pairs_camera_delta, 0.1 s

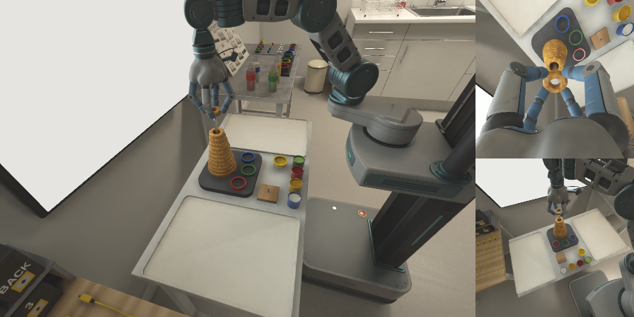R -78 -160 693, 6 74 67, -12 68 -73, 42, tips 0 -29 157, 31 0 157, 0 31 157, -30 0 157. Base. Camera 632, -6 -74 -67

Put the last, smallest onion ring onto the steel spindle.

position x=+0 y=+3 z=+2 rotation rx=+0.0 ry=+0.0 rz=+0.1 grip=-15 thumb thumb_x=+0 thumb_y=+9 thumb_z=-3 index index_x=-11 index_y=+0 index_z=-4 middle middle_x=+0 middle_y=-14 middle_z=-5 ring ring_x=+11 ring_y=+0 ring_z=-5 | base forward=+0 left=+0 turn_left=+0.0
